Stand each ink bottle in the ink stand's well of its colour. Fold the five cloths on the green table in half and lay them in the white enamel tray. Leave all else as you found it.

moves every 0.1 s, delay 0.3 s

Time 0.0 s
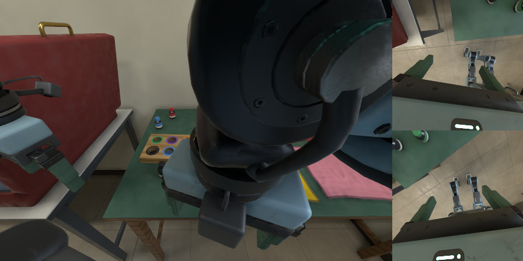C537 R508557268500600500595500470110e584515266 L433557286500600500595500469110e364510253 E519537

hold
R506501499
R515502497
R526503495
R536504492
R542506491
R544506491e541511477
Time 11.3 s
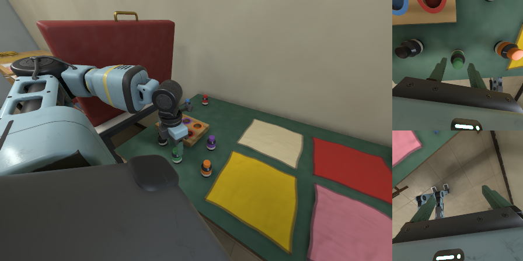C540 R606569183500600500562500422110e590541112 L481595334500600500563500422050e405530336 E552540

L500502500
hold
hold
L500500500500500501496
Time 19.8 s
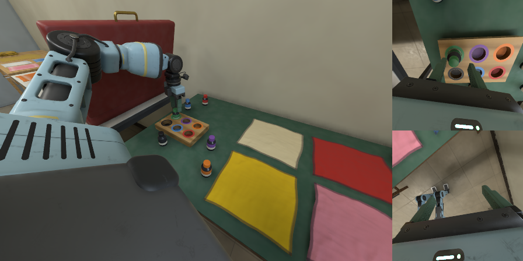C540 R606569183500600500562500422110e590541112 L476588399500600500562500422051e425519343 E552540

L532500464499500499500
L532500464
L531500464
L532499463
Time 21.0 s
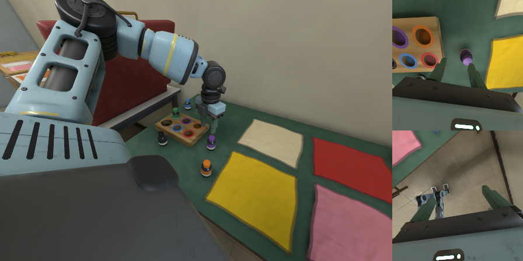C540 R606569183500600500562500422110e590541112 L514588355500600500563500422051e444504340 E552540

L500514500
L500511500
L500507500
hold
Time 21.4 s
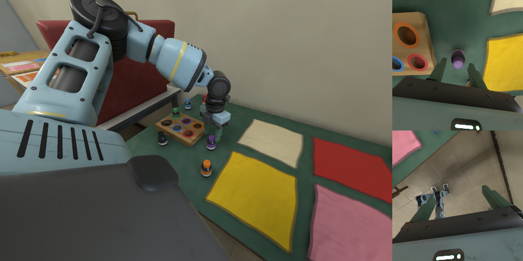C540 R606569183500600500562500422110e590541112 L517594351500600499563499422051e449505341 E552540

hold
L500500500500501500496
hold
L500500500500500500496
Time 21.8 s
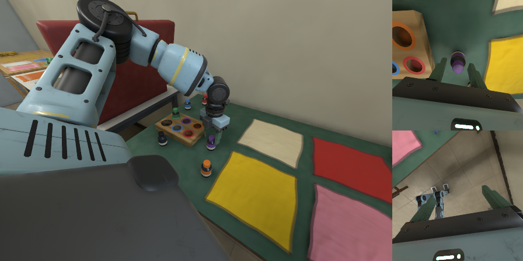C540 R606569183500600500562500422110e590541112 L517598351500600499563499422051e450506342 E552540

L500500500500500500496
hold
L500500500500500500496
hold
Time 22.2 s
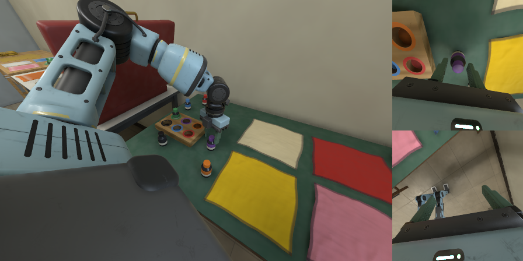C540 R606569183500600500562500422110e590541112 L517598351500600499562499422046e450506342 E552540

L500500500500500500496
hold
L500500500500500500496
hold
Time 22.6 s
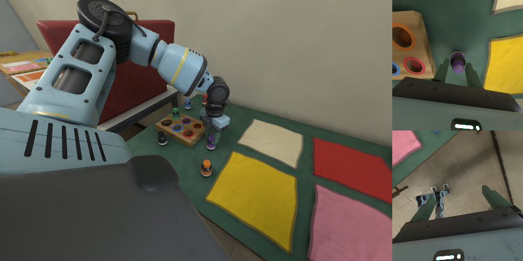C540 R606569183500600500562500422110e590541112 L517598351500600499562499421039e450506342 E552540

L500500500500500500496
hold
L500500500500500500496
hold
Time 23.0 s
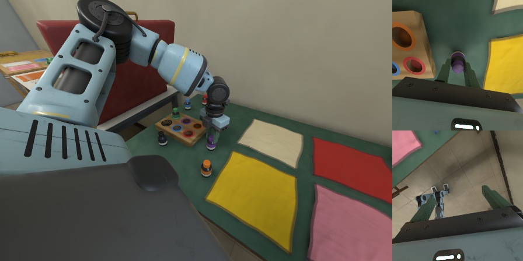C540 R606569183500600500562500422110e590541112 L517598351500600499562499421031e450506342 E552540

L500500500500500500496
hold
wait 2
L500500500500500500506
hold
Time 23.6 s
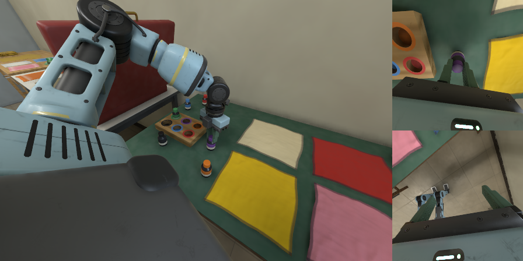C540 R606569183500600500562500422110e590541112 L517598351500600499562499421024e450506342 E552540

hold
L500497500
L500493500
L499488501
L498483502
L496479506
L493478510
L488481517
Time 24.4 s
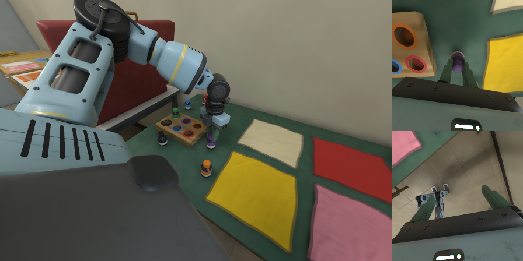C540 R606569183500600500562500422110e590541112 L517595351500600499562499421023e449505341 E552540

L483487524
L478493530
L476497533501499500500
L475499534
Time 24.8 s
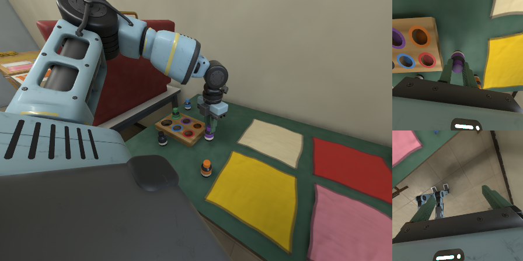C540 R606569183500600500562500422110e590541112 L514586356500600499562499421023e443504340 E552540

L475500535
L474500535
L475501534
L477502531
